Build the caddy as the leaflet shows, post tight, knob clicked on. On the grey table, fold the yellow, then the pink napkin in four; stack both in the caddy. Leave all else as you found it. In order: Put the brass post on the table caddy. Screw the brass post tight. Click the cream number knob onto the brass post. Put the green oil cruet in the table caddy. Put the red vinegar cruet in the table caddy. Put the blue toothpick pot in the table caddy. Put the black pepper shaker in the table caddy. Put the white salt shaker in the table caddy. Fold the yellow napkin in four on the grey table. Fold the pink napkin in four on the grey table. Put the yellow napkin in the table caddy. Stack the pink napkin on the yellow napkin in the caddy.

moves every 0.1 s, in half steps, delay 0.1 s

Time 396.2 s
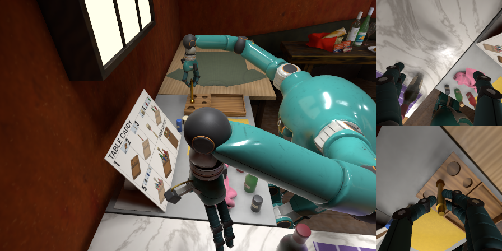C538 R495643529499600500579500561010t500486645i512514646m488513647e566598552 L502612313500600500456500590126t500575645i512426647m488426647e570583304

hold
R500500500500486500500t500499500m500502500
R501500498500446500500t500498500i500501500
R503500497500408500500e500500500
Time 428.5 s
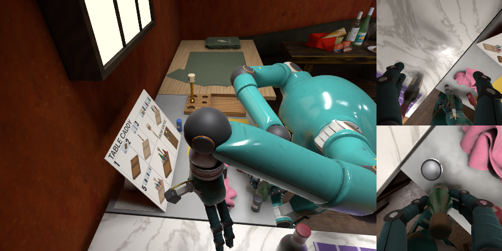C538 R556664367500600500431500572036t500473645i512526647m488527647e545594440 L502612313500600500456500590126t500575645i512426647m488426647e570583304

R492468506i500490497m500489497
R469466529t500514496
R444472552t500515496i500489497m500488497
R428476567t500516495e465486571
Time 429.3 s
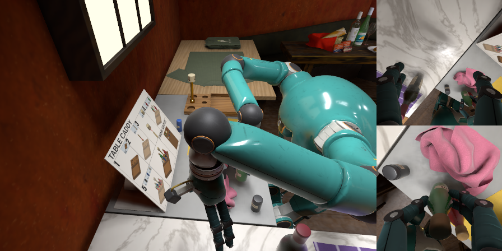C538 R536654387500600500431500572036t500473645i512525646m488527647e536588464 L502612313500600500456500590126t500575645i512426647m488426647e570583304

R427482575502500501500
R433484580
R444488586
R454492593e498492585
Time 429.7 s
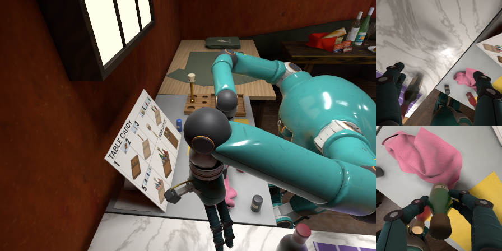C538 R522651402500600500431500572036t500473645i512525646m488527647e533589476 L502612313500600500456500590126t500575645i512426647m488426647e570583304

R461496596
R467496599
R472498603
R476498604
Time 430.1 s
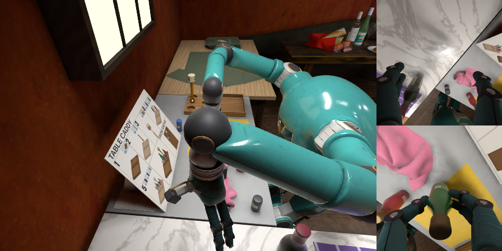C538 R514650423500600500431500572036t500473645i512525646m488527647e533588495 L502612313500600500456500590126t500575645i512426647m488426647e570583304

R479500604e523498586
R481500605502500501500
R483498605
R485498606
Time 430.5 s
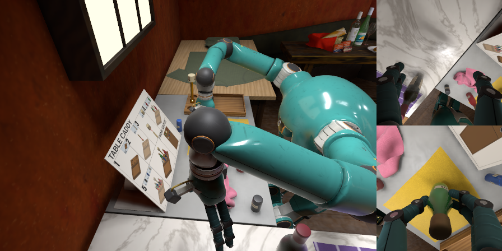C538 R509650445499600500431499572036t500473645i512525646m488527647e538589514 L502612313500600500456500590126t500575645i512426647m488426647e570583304

R485498606
R486498604
R486500604e547502565
R483500605e547500556
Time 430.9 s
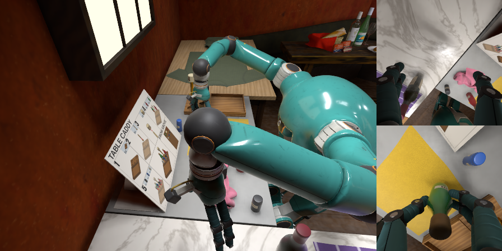C538 R506650469499600501431499572036t500473645i512525646m488527647e547591531 L502612313500600500456500590126t500575645i512426647m488426647e570583304

R482500603
R479504604
R473508601
R467510596502500501500
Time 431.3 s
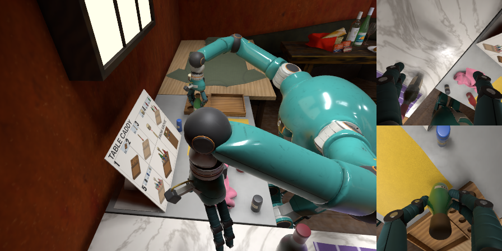C538 R502651491500600501431499572036t500473645i512525646m488527647e556593543 L502612313500600500456500590126t500575645i512426647m488426647e570583304

R464512588
R469512569
R479508548e506500505
R490502523
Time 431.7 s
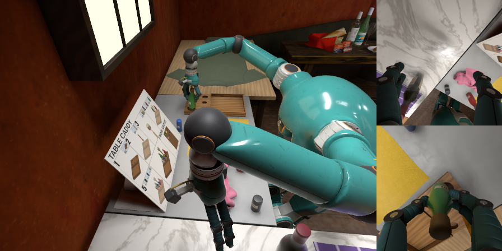C538 R495654510500600501431499572036t500473645i512525646m488527647e560596547 L502612313500600500456500590126t500575645i512426647m488426647e570583304

R498498506
R500500500
hold
hold
R500504500
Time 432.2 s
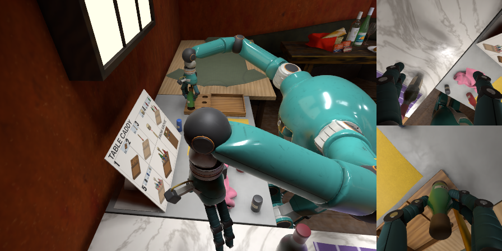C538 R494654514499600501431498572036t500473645i512525646m488527647e561595547 L502612313500600500456500590126t500575645i512426647m488426647e570583304

R500508500498500499500
R500510500
R497510500498500499500
R499510502
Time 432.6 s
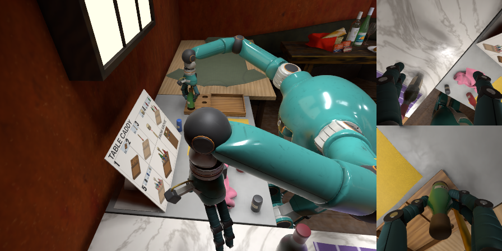C538 R494656514500600501431499572036t500473645i512525646m488527647e561596548 L502612313500600500456500590126t500575645i512426647m488426647e570583304

R500510500
R500510500
R500510500
R500510500498500499500
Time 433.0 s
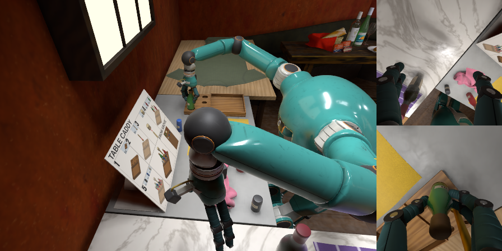C538 R494658514500600500431500572036t500473645i512525646m488527647e560597548 L502612313500600500456500590126t500575645i512426647m488426647e570583304

R500508500
R500504500
hold
hold
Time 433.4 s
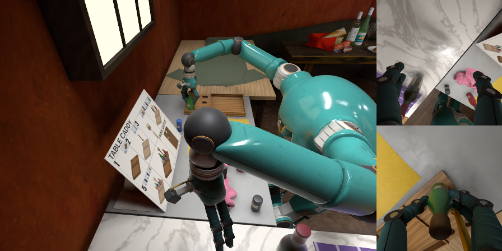C538 R494660514501600500431501572036t500473645i512525646m488527647e560598548 L502612313500600500456500590126t500575645i512426647m488426647e570583304

R500504500t500513497i500490498m500489497
R500510500t500505499i500496499m500495499
Rt500499500i500501500m500501500
Rt500498500i500502500m500502500
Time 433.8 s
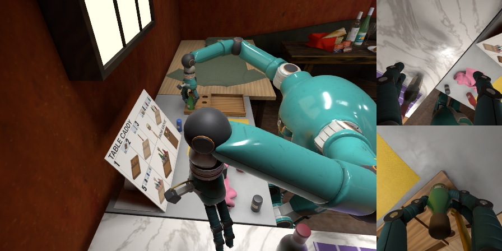C538 R494662514501600500431501572037t500472646i512526647m488527647e560598548 L502612313500600500456500590126t500575645i512426647m488426647e570583304

Rt500498500i500503500m500503500
Rt500497500i500504500m500504500
Rt500493500i500508500m500506500
Rt500494500i500506500
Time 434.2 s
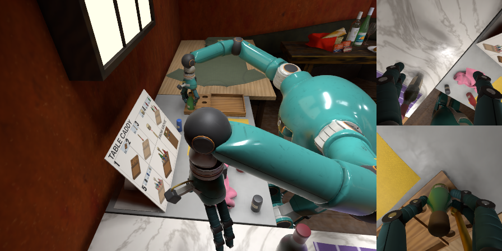C538 R494661514501600500431501572044t500469646i512530647m488531647e560598548 L502612313500600500456500590126t500575645i512426647m488426647e570583304

hold
hold
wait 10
R500496500
R500488500
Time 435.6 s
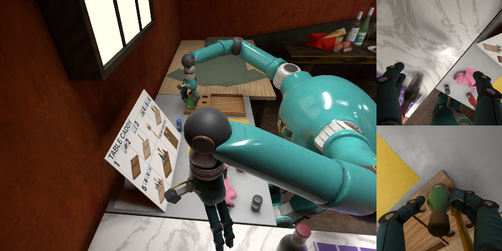C538 R494661514501600500431501572053t500464646i512534647m488534647e560598548 L502612313500600500456500590126t500575645i512426647m488426647e570583304

R500466500
R501444498t500497500i500504500m500504500
R502422494
R507412485500496500500i500503500m500503500e504466490
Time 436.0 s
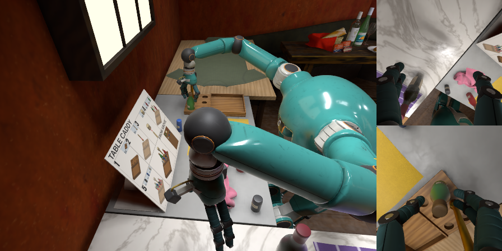C538 R494652513501600500431501572056t500463646i512536647m488536647e560596547 L502612313500600500456500590126t500575645i512426647m488426647e570583304

R520426456500490500500
R533448428501484498500
R542468412501480498500
R543480405500478500500
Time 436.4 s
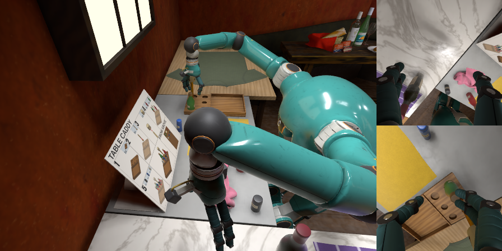C538 R499638502501600500425501566059t500461646i512538647m488538647e560590545 L502612313500600500456500590126t500575645i512426647m488426647e570583304

R545490402500478500500
R545496402500478500500e478482470
R545500402500478500500
R545500402498478499500
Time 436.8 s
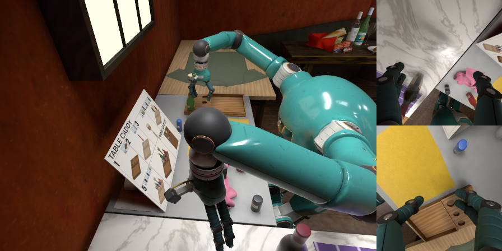C538 R509636481500600501415500552059t500461646i512538647m488538647e556587539 L502612313500600500456500590126t500575645i512426647m488426647e570583304

R547500403498478499500
R545500402498478499500
R547500400500478500500e464484437
R547500400500478500500e467482431
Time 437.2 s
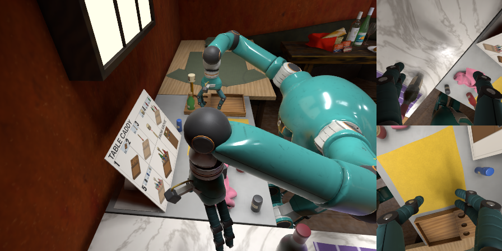C538 R520636456500600501406500535059t500461646i512538647m488538647e546584526 L502612313500600500456500590126t500575645i512426647m488426647e570583304

R545502402498478499500e469484428
R545502402497478500500
R545504402499478502500
R545506402500478500500
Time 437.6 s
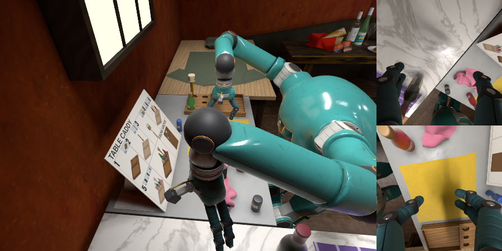C538 R529637438500600501402500521059t500461646i512538647m488538647e541581513 L502612313500600500456500590126t500575645i512426647m488426647e570583304

R544508403498478499500
R544510403498478499500
R544510406498478499500e493494407
R542510409499480502500
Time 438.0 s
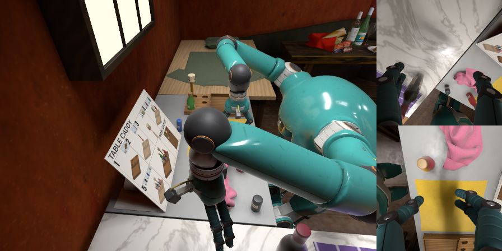C538 R539639414500600501400500503059t500461646i512538647m488538647e536580488 L502612313500600500456500590126t500575645i512426647m488426647e570583304

R533508428499484502500
R523506452498488499500
R511504475
R504502493
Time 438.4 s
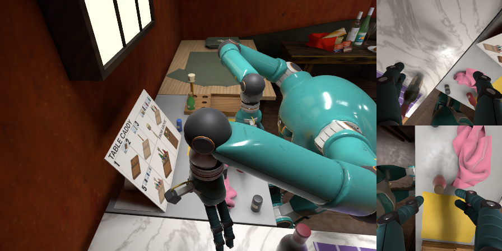C538 R545640402500600501400500494059t500461646i512538647m488538647e536580477 L502613313500600500456500590126t500575645i512426647m488426647e570583304

R500500500499500502500
hold
R499502502t500503500i500497500m500497500
R500520500t500504500
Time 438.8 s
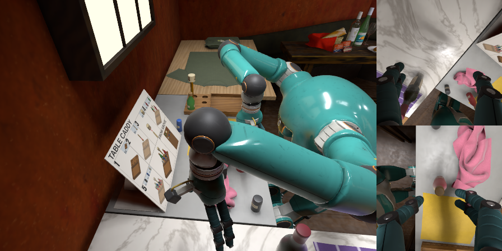C538 R545640402500600500400500494059t500461646i512538647m488538647e537580476 L502612313500600500456500590126t500575645i512426647m488426647e570583304

R500540500t500502500
R500556500t500506499i500495499m500495499
R500562500t500499500i500499500m500499500
R500564500t500499500
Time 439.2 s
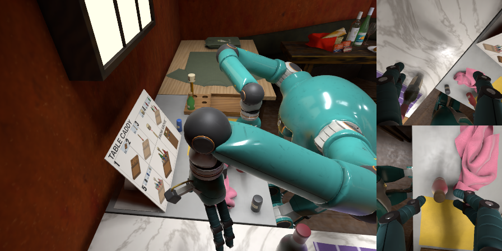C538 R545650402500600500400500494050t500466645i512533646m488534646e535584476 L502612313500600500456500590126t500575645i512426647m488426647e570583304

R500562500e491526495
R500556500i500501500m500501500e494520495
R500546500
R500526500
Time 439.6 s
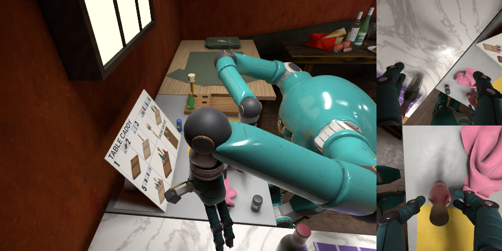C538 R545662402500600500400500493053t500464645i512534647m488534647e533590475 L502613313500600500456500590126t500575645i512426647m488426647e570583304

R500508500
hold
Rt500504500i500496500m500496500
Rt500505500i500495500m500495500
Rt500505500i500495500m500495500
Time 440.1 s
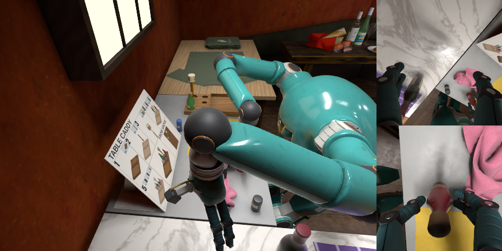C538 R545664402500600500400500493050t500466645i512533647m488533647e532592474 L502612313500600500456500590126t500575645i512426647m488426647e570583304

Rt500505500i500495500m500495500
Rt500505500i500495500m500495500
Rt500505500i500495500m500495500
Rt500499500i500499500m500495500
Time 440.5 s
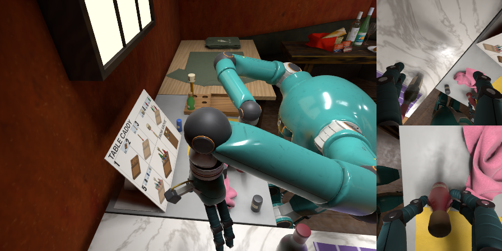C538 R545664402500600500400500493039t500471646i512527647m488527647e532592474 L502612313500600500456500590126t500575645i512426647m488426647e570583304

Rt500503499i500498499m500498499
Rt500509497i500494498m500494498
Rt500516495i500490497m500491497
Rt500512497i500492498m500493498
Rm500493498
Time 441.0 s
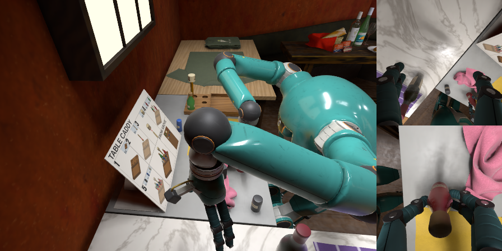C538 R545665402500600500400500493036t500473645i512527646m488526646e532592474 L502612313500600500456500590126t500575645i512426647m488426647e570583304

hold
hold
R497480503
R495462512500496500500
R486460544500482500500
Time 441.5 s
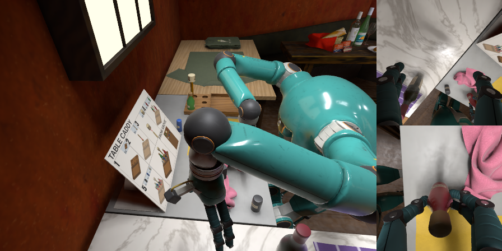C538 R544662402500600500400500493036t500473645i512527646m488526646e532591475 L502612313500600500456500590126t500575645i512426647m488426647e570583304

R477464575500470500500t500511497i500491498m500492498
R470468593500464500500t500513497i500490498m500491498
R467470596500462500500t500515496i500489498m500489498e509494603
R467470599500460500500i500488497m500489497e516496607
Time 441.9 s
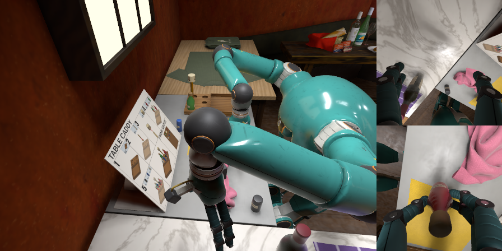C538 R539654419499600500404499471036t500473645i512527646m488526646e533589490 L502612313500600500456500590126t500575645i512426647m488426647e570583304

R469470597500460500500m500488497e523498605
R470474599500462500500e528504599
R473478601500462500500e535506594
R478482602500460500500e542508595
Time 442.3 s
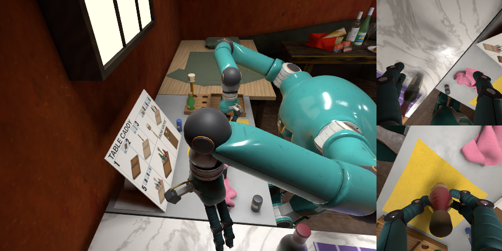C538 R533649440499600499417499445036t500473645i512527647m488526647e537589513 L502613313500600500456500590126t500575645i512426647m488426647e570583304

R485488603500460500500e549510593
R489494604502460501500
R491498606502462501500
R491500606500462500500
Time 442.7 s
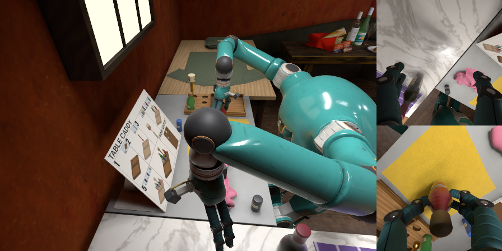C538 R530647463499600499437499423036t500473645i512527647m488526647e548591533 L502612313500600500456500590126t500575645i512426647m488426647e570583304

R486500604500460500500
R479498604502460501500
R475498602502460501500e564506548
R472498603500460500500e561504540
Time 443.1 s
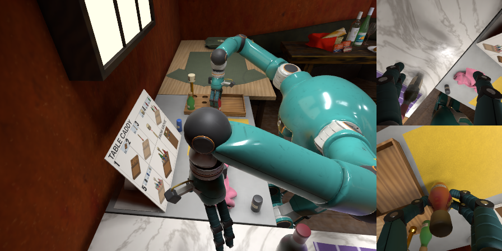C538 R526647486499600499461498408036t500473645i512527647m488526647e563595549 L502612313500600500456500590126t500575645i512426647m488426647e570583304

R469500603500460500500e555502532
R468500602500460500500
R469498600500460500500
R468498602502460501500
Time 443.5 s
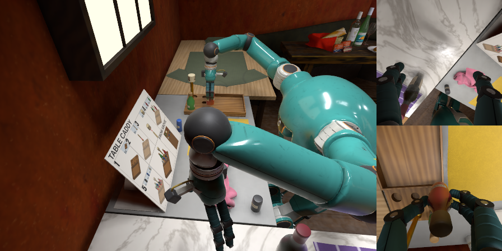C538 R520647508500600498490498401036t500473645i512527647m488526647e576596557 L502612313500600500456500590126t500575645i512426647m488426647e570583304

R468500602502460501500
R469500600502460501500
R469498603502460501500
R469498603499460502500
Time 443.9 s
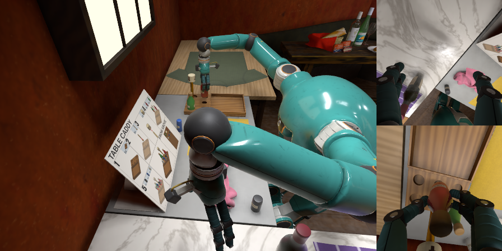C538 R513647531501600499520498402036t500473645i512527647m488526647e581597559 L502612313500600500456500590126t500575645i512426647m488426647e570583304

R467500599499462502500
R467502590502462501500e484500494
R466506573502460501500
R462518528502460501500
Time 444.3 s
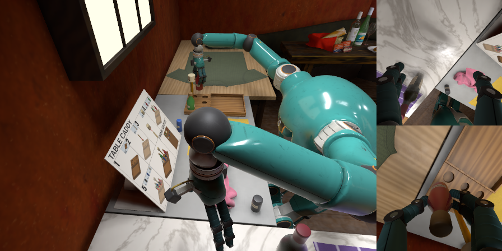C538 R506647552501600498546498411036t500473645i512527647m488526647e580598559 L502612313500600500456500590126t500575645i512426647m488426647e570583304

R462532483502462501500
R467530461502470501500
R476522461502480501500
R487512475500490500500
